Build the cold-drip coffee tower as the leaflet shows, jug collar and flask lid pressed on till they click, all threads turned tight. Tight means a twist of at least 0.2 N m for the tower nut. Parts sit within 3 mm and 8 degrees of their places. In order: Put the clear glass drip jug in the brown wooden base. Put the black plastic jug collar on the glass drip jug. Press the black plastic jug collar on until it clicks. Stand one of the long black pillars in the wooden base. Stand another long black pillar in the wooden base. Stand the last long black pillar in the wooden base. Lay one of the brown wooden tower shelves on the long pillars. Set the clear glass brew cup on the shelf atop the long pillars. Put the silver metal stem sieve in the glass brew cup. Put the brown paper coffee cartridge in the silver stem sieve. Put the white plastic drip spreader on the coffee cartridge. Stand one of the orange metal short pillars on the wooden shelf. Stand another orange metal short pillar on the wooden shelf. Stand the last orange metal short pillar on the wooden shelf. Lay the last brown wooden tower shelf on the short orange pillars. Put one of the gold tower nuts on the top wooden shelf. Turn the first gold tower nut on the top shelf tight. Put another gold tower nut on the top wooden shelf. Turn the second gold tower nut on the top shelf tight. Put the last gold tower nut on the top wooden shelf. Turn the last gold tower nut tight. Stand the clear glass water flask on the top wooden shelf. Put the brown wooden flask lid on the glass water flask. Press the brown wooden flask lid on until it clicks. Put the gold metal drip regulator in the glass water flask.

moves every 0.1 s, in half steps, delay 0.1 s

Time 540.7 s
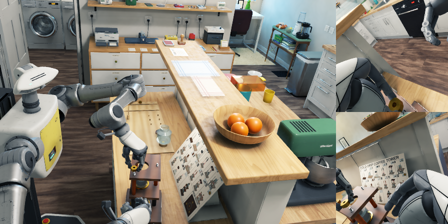C530 R484698431472550582595500532019t516533634i525569635m506568635r489569631e400716374 L481696476500600500406500534010t516468635i517432636m507452568r489453560e469655574

Lt501485495
Lt501485495
Lt501485495
L497498506t501485496
Lt501485496
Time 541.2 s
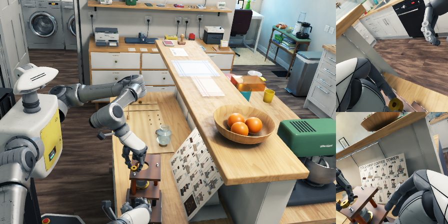C530 R484698431472550582595500532019t516533634i525569635m506568635r489569631e400716374 L481696476500600500406500534010t516468634i517432636m507452568r489453560e469655574

Lt501485496
L497498504t501484496
Lt501484496
Lt501484496
L499500504t501485496
L499506504t501485496
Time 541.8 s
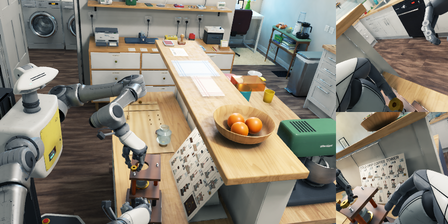C530 R484698431472550582595500532019t516533634i525569635m506568635r489569631e400716374 L481696476500600500406500534010t516468635i517432636m507452568r489453560e469655574

L499510504t501485496
L499510504t502484496
L497510504t502484496
L498510502t502484495
L498508502t502485495
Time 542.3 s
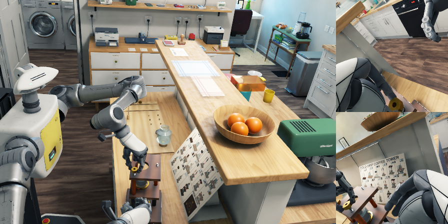C530 R484698431472550582595500532019t516533634i525569635m506568635r489569631e400716374 L481699477500600500406500534010t516468635i517432636m507452568r489453560e469657575

Lt502485495
L498500502498500498500t502485496
Lt502485496
L497498504500500500500t502485496
Lt502485496e505522495
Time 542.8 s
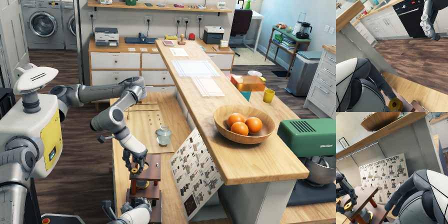C530 R484698431472550582595500532019t516533634i525569635m506568635r489569631e400716374 L481700476501600499406501534010t516468634i517432636m507452568r489453560e470658575

L498496502t502485496e512560486
Lt502485496e514588474
Lt502485496e511596469
Lt502485496e505594466
Lt502485496e501574470
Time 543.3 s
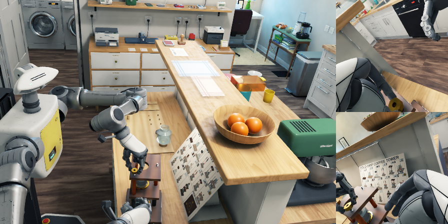C530 R484698431472550582595500532019t516533634i525569635m506568635r489569631e400716374 L481700477500600499406501534010t516468634i517432636m507452568r489453560e472673571

Lt502485496
Lt502485496
Lt502485496
Lt502485496
Lt502485496
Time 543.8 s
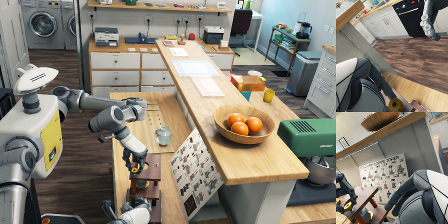C530 R484698431472550582595500532019t516533634i525569635m506568635r489569631e400716374 L481700477501600499406501534010t516468634i517432636m507452568r489453560e472682568

L498500502t502480494i503520493
L498504502t502479493i503521492e502498502
L498506502t502479493e501490506
L498504502t502479493e501482508
L498502502500502500500t502479494e501484508
L498500502500504500500t502479494e500480510
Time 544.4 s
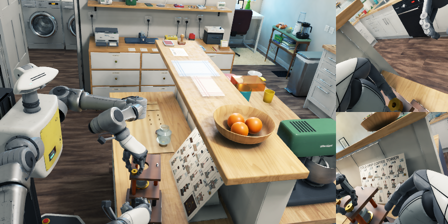C530 R484698431472550582595500532019t516533634i525569635m506568635r489569631e400716374 L482701477501600499406501534009t516468634i517433635m507452568r489453560e472680569

L498500502500506500500t502479494e500478512
Lt502479493e500480512
L498500502500506500500t502479493
L498500502498510500500t502479493
L498500502498538500500t502479493
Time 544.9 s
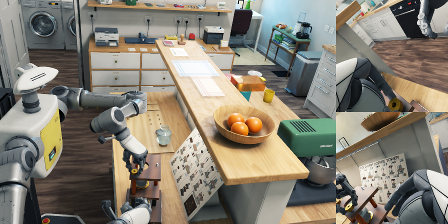C530 R484698431472550582595500532019t516533634i525569635m506568635r489569631e400716374 L482701477501600500407501538009t516468634i517433635m507452568r489453560e472675572

L498500500500578500500t502479494
L498500502500604502500t502479494
L498500502498612502500t502479493
L498500500498612502500t502479493
L498500500498612502500t502479493
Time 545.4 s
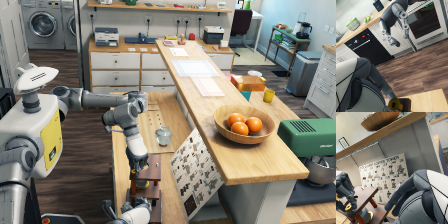C530 R484698431472550582595500532019t516533634i525569635m506568635r489569631e400716374 L481701476500600500453500588009t516467634i517432635m507452568r489453560e473681583

L498498500498612502500t502479493
L498498500498614502500t502479493i503520493
L496498499498614502500t502479493
L496498499500612502500t502479493
L496498499500614502500t502479493e482448394
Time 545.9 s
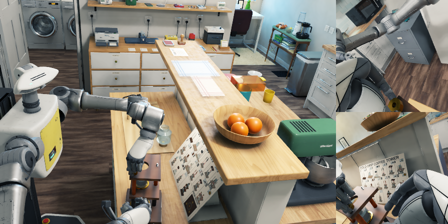C530 R484698431472550582595500532019t516533634i525569635m506568635r489569631e400716374 L481701476500600500550501586009t516468634i517433635m507452568r489453560e473683574

L494498499500614500500t502479494e472408393
L496496499500584500500t502479494e471418413
L496496501502540500500t502479493
Lt502478493
Lt502478493
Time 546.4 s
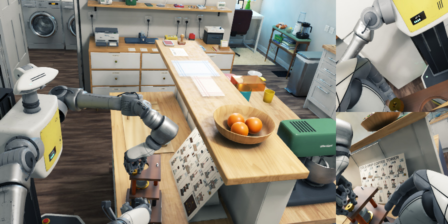C530 R484698431472550582595500532019t516533634i525569635m506568635r489569631e400716374 L481701476499600500597501525010t515468635i517433635m507452568r489453560e468668554

Lt502480494i503519494
Lt501490497i502509497
L497496504500496498500t500501500i500500499e498488502
L497494506498476498500i500499500e506484529
L497492506498450498500
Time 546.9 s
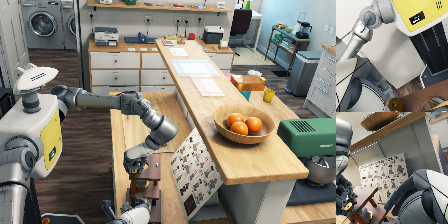C530 R484698431472550582595500532019t516533634i525569635m506568635r489569631e400716374 L481701476500600500596500528012t515469635i517431635m507452568r489453560e468667554

L499492506500424500500t500500499i500499500
L499492504500402500500t500501500i500499500e513486599
L497494504498392500500t499504500i499496500m500500501r500501501e504468610
L495496503496388499500i499495500m500500504r500502505
L495498503496390499500t500502500i500496500m500501505r500503507
